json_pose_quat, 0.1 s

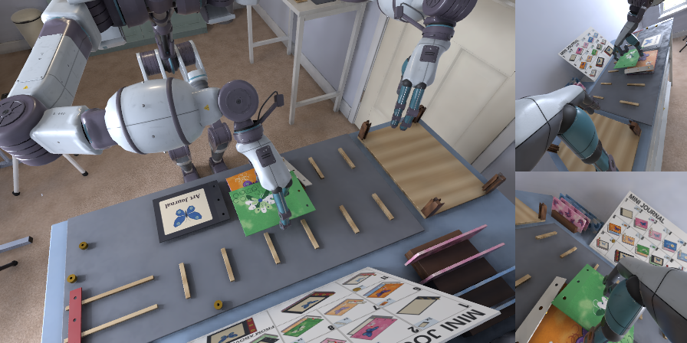R 799 70 861, -1 0 -100, 100 5 -1, 80, tips 21 -5 152, 30 52 80, 7 139 154. L 733 490 942, -1 0 -100, -72 69 0, 119, tips 22 14 152, 30 -130 154, 6 -130 154. Base. Camera 1129 -100 1449, -56 23 -80, 41 91 -3
{"right": {"position": [0.799, 0.070, 0.861], "rotation": [0.003, -0.688, -0.726, 0.006], "gripper": 0.080, "thumb": [0.021, -0.005, 0.152], "index": [0.030, 0.052, 0.080], "middle": [0.007, 0.139, 0.154]}, "left": {"position": [0.733, 0.490, 0.942], "rotation": [0.002, 0.391, -0.920, -0.001], "gripper": 0.119, "thumb": [0.022, 0.014, 0.152], "index": [0.030, -0.130, 0.154], "middle": [0.006, -0.130, 0.154]}, "base": [0.000, 0.000, 0.000]}

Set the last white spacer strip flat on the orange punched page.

{"right": {"position": [0.851, 0.075, 0.861], "rotation": [0.001, -0.695, -0.719, 0.002], "gripper": 0.066, "thumb": [0.020, 0.002, 0.153], "middle": [0.007, 0.121, 0.156]}, "left": {"position": [0.733, 0.490, 0.941], "rotation": [0.003, 0.391, -0.920, -0.001]}}
